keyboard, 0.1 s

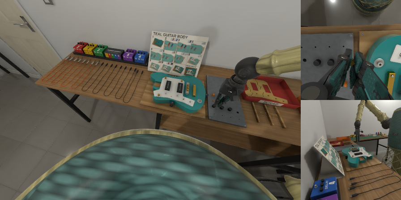R 391 506 342, 2 100 -1, -84 2 55, 8. Base. Head 7 55. Camera 636, 0 82 57, 100 0 0

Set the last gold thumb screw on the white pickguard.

> a25 w8 q10 x8
